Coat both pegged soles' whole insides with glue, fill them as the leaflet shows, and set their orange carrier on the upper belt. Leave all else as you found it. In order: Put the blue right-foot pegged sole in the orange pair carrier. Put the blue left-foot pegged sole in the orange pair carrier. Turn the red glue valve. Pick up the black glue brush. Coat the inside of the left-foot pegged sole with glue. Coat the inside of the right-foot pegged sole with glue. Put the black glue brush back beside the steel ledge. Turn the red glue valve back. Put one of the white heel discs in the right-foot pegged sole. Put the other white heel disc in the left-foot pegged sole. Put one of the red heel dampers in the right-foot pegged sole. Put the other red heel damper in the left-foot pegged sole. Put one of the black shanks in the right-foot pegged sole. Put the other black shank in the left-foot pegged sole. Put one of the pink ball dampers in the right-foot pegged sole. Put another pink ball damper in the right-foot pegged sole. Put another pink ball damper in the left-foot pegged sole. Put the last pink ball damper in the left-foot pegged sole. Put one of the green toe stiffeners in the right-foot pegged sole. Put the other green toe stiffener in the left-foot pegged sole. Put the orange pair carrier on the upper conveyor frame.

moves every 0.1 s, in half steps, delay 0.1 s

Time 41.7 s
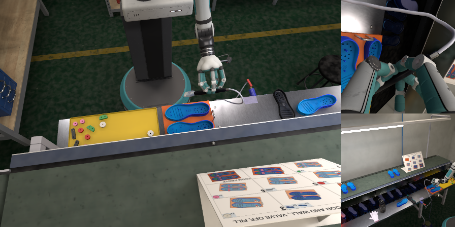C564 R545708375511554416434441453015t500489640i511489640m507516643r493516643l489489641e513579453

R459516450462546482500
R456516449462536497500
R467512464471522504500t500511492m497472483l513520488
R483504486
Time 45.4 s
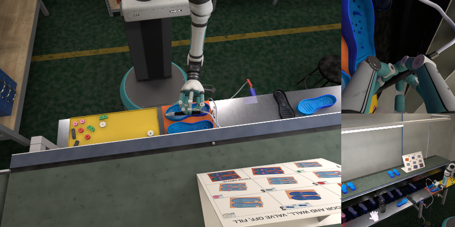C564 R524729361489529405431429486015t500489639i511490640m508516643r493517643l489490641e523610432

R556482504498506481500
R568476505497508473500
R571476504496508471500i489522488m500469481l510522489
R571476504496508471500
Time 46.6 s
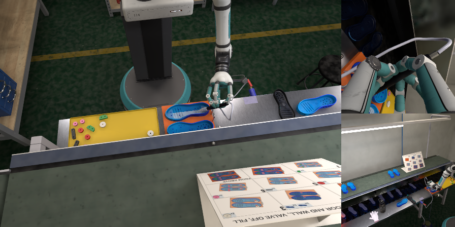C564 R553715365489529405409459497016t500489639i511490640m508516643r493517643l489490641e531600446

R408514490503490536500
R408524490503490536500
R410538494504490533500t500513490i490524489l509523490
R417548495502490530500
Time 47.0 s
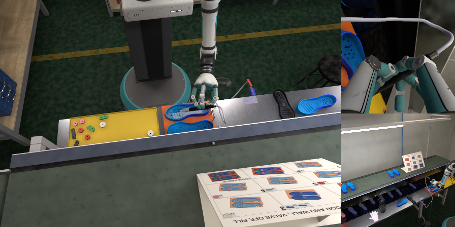C564 R536718363489529405421440490016t500489639i511490640m508516643r493517643l489490641e526601440

R445550498502494519500
R476544500
R510520502498502496500
R536498502500504489500
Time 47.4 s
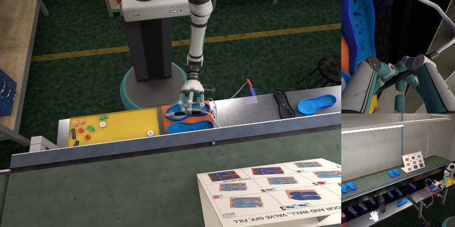C564 R524729361489529405431429486016t500490639i511490641m508516643r493517643l489490641e524610431

R556482504498506481500
R567476503497508473500
R571476504496508471500
R572476505496510471500t500513489i491525488m500468480
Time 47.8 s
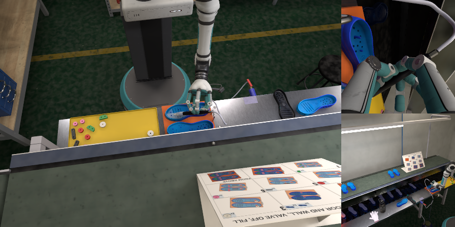C564 R537726362489529405421440491016t500490639i511490641m509516643r493517643l489490641e529608438

R571478508497510469500
R568478512497508469500
R558484514498506475500
R541484515496506482500
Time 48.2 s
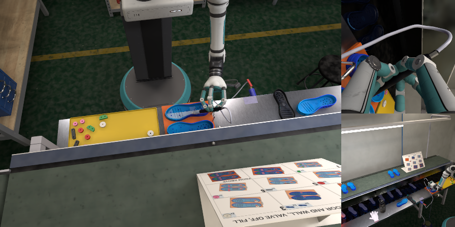C564 R553721364489529405409458497016t500490639i511490640m508516643r493517643l489490641e534606445

R508468509498502495500
R481452502500498504500
R477464502
R487486501t500513490i491526489l509523490
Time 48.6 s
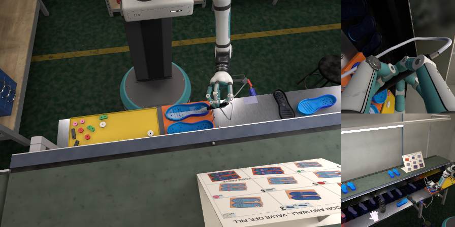C564 R555716365489529405408461499016t500490639i511490640m508517643r493517643l489490641e533602447

R498498501501500502500
hold
hold
R457504497501496513500
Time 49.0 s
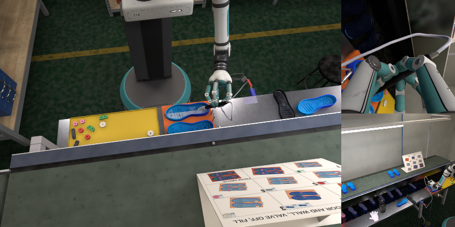C564 R554714365489530405408460498016t500490639i511490641m508517643r493517643l489490641e532600447

R420510491501492528500
R404518490504490533500
R407526493504490533500
R411536495503490531500i491526488l508524490
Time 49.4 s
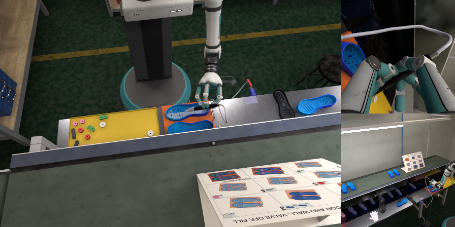C564 R538718363489529405418443492016t500490639i511490641m508517643r493517643l489490641e526601439

R420542496503492527500
R442536497501496517500
R466526502501498506500
R479514518
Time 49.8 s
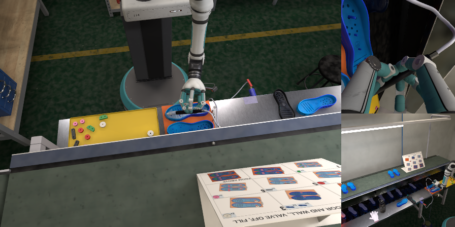C564 R524725362489529405429431487016t500490639i511490641m508517643r493517643l489490641e522606433

R487506534
R502504540
R515506539
R526502539499504494500t500508495m499467479r499466479
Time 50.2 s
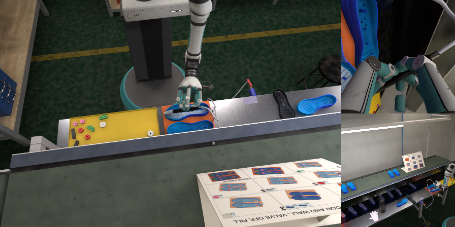C564 R523728368490529405429431487016t500490639i511490640m509517643r493518644l489491641e525608434

R533494536499506487500
R549484527498506481500i491526488l509522489
R562478517498508475500r499466478
R569478503499510472500
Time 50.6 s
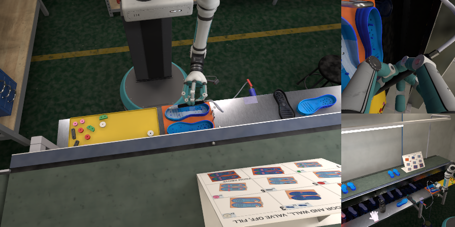C564 R532726374490529405422438490016t500490639i511490640m509516643r493518644l488491641e532607442

R567480493499510472500m498467478
R563482499497508473500
R560482508497508473500
R551484512498506477500
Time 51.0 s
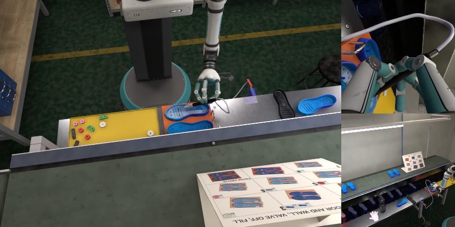C564 R545723374489529405412452496016t500490639i511490640m509516643r494518644l488491641e535605446

R541488508498506481500
R530490500499504487500
R526490491500502491500l510521490
R521488478
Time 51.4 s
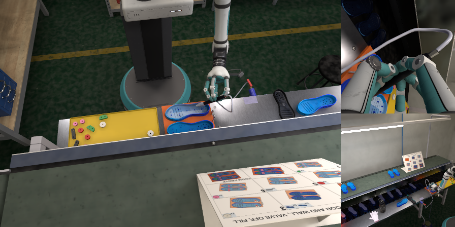C564 R555720375489529405406465500016t500490639i511490640m509516643r493518644l488491641e538605451

R515484469
R491474475501500502500m498468478
R466464487501498506500
R436478493502494519500
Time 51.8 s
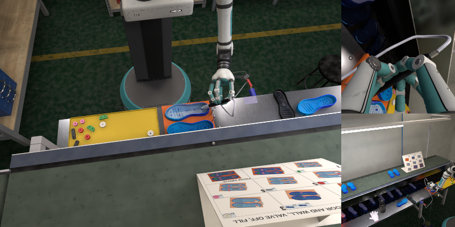C564 R558718369489529405406466500016t500490639i511490641m509516643r493518643l489491641e536603449

R414498494504492529500r499466479
R403514492504490535500
R402524495503488538500
R405540498503490536500
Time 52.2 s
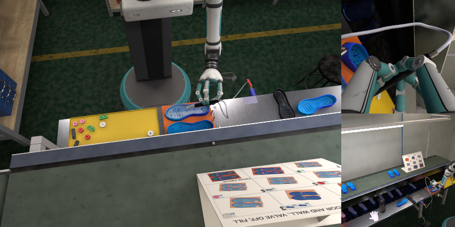C564 R538717367489529405417445492016t500490639i511490641m509516643r493518643l489491641e527600442

R414548498503492531500
R443540499502494519500
R471526499501498506500
R481512491
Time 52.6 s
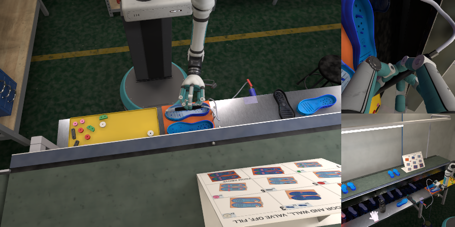C564 R524725367489529405429431487016t500490639i511490641m509516643r493518643l489491641e524606434

R477502482
R485498471500500500500
R503498466l509522490
R519502470t500509494i490526487
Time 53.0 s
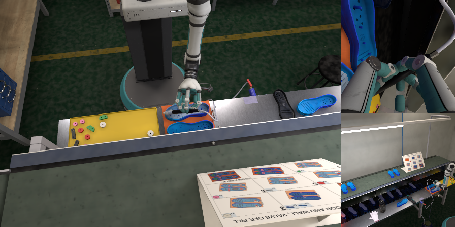C564 R521727363489529405429431487016t500490639i511490641m509517643r493517643l489490641e521608431

R531504476
R541500478499502494500
R546494480498504486500
R553486496497504479500
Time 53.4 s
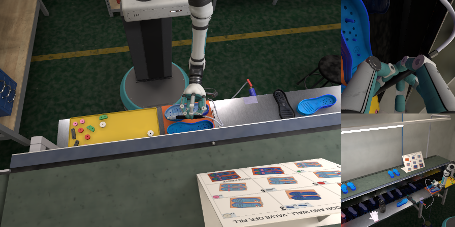C564 R527728356489529405428432488016t500490639i511490641m509517643r493517643l489490641e522609431

R560480517496506476500
R564478531497508473500
R563480534497508473500
R560480528494506472500
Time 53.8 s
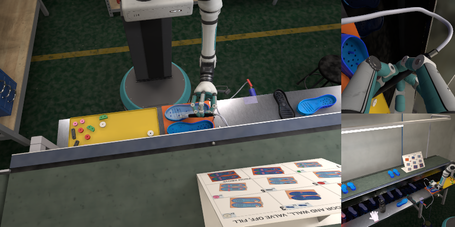C564 R542724360489530405416447493016t500490639i511490641m509516643r493518643l489491641e530607439

R557482521495506474500
R549486511497506477500l509521490
R539488505498506481500m497468478
R526486510499504487500i490527486l509520490
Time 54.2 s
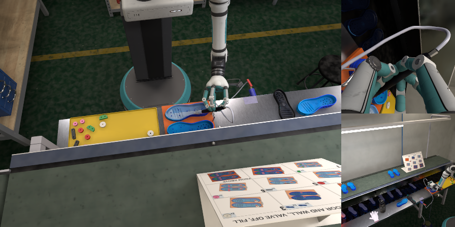C564 R553721363490529405408461498016t500490639i511490641m509516643r494518643l489491641e534607444

R516478517
R493470514499500503500
R476464504499498507500
R478474499501498506500
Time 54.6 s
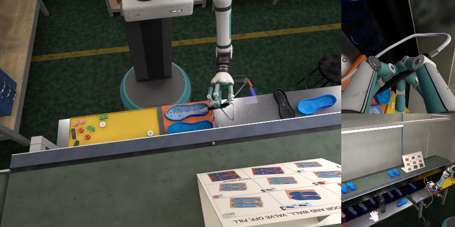C564 R556717365489529405406465500016t500490639i511490641m509516643r494518643l489491641e533602447

R489490500
hold
hold
R459502496501496513500
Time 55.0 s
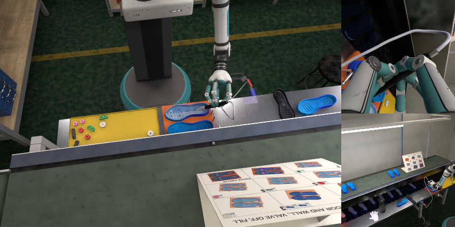C564 R554715365489529405407463499016t500490639i511490641m509516643r494518643l489491641e532601447

R418510492503492527500
R402518491503490531500
R406524491503490531500
R412534493503490531500
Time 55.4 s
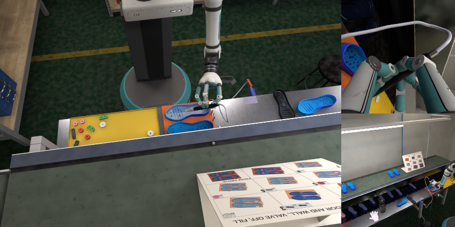C564 R538718363489529405416446493016t500490639i511490641m509516643r493518643l489491641e526601439

R420542496503492527500
R442536497502496514500
R466526502
R480514520
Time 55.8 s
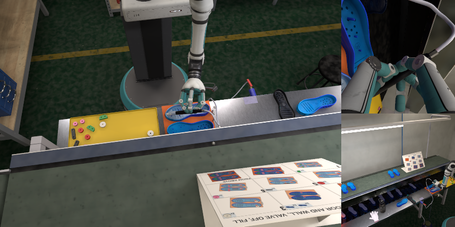C564 R524726362489529405426434488016t500490639i511490641m509516643r493518643l489491641e522607432

R487506536
R502504539
R514504537
R526502539500502496500m496468478r498466479l510519490
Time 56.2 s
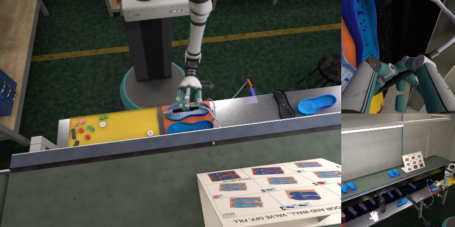C564 R523728368490529405426434488016t500490639i511490640m509516643r494518643l489491641e525608434

R536494537500506489500
R549486527498508481500m496469479
R561480515498508475500
R568478501498508470500l511518490
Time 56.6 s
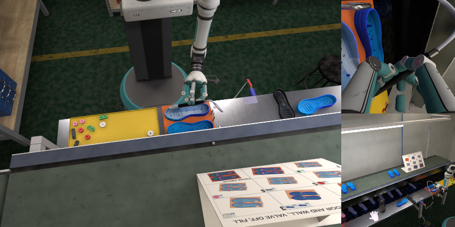C564 R532726375489529405420441491016t500490639i510490640m509516643r494518643l488491641e532606442

R567480494498510470500
R564482501497510473500
R561482510497508473500
R553486512498506477500l511517490
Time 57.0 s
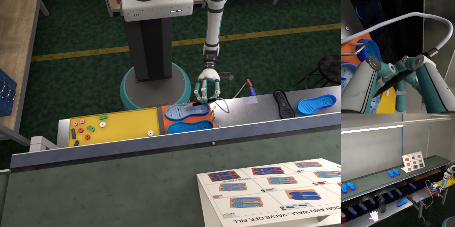C564 R547722374489529405409458498016t500490639i511490640m510516643r494518643l489491641e536605448

R540488506498506481500
R530488498498504486500
R526488491500502491500
R522488480500502496500
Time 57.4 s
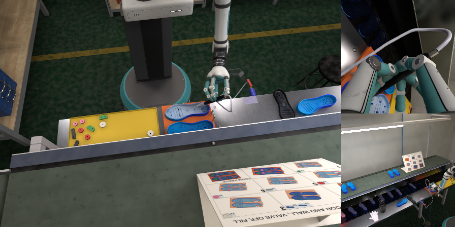C564 R555720375489529405405469502016t500490639i511490640m510516643r494518643l489491641e538604451

R513484470
R491474475501500502500m495470479
R468466486501498506500
R436478493502494519500
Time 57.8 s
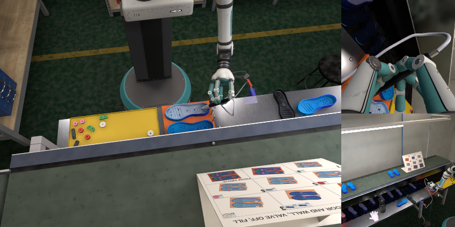C564 R557717370489529405405470502016t500490639i511490641m509516643r493518643l489490641e536603449

R414498492505490531500i490526487
R403514492504488535500l510519490
R402526495503488536500m498468480l510520490
R405540498503490536500
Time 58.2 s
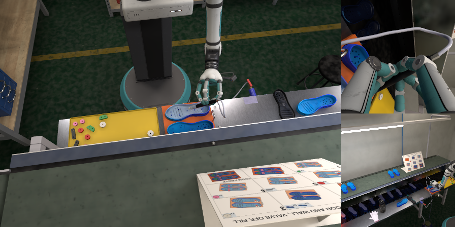C564 R538717367489529405414449494016t500490639i511491641m508517643r492517643l489490641e527600442

R414546498504492533500
R444540501503494521500
R471526499
R481510491
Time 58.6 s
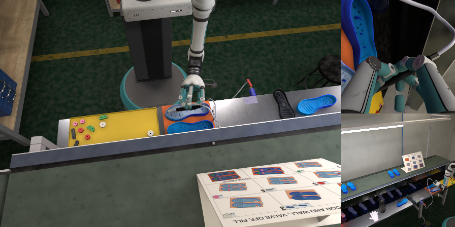C564 R524726367489529405426433488016t500490639i511491641m508517643r492517643l489490641e524607434

R476502480
R485500470m498467479r499467480
R502500464
R521502469
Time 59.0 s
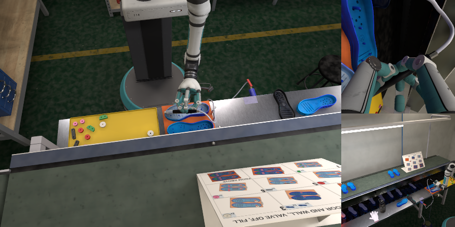C564 R521727363489529405426433488016t500490639i511491641m508517643r492517643l489490641e521607431

R533504477499500498500
R542500477499502492500
R547492477497504484500
R556484497495504478500
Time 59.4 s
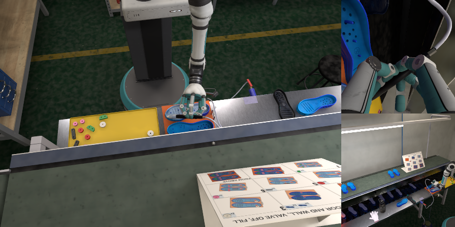C564 R527728356488530405425435489016t500490639i511490641m510516643r494518643l489491641e522609431

R560480522496506476500
R563478534497508473500
R563480534496508471500
R562482527496508471500
